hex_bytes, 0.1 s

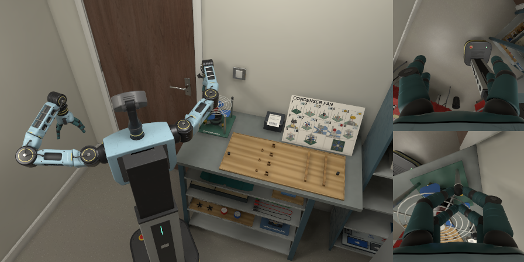R 45 1267 1711, 5 100 0, 60 -3 80, 10, tips 18 -13 131, 19 13 131, -19 6 128, -19 -6 128. L -720 1143 1233, 0 100 0, 94 0 35, 112, tips 19 66 131, 19 -66 131, -19 -66 131, -19 66 131. Base. Camera 1457, -2 69 73, 100 4 0

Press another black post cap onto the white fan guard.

800800800800800800DD77FE7DF8038008238068008228038007E1803800800800800800800000800800800800800800800800800800800800800800800
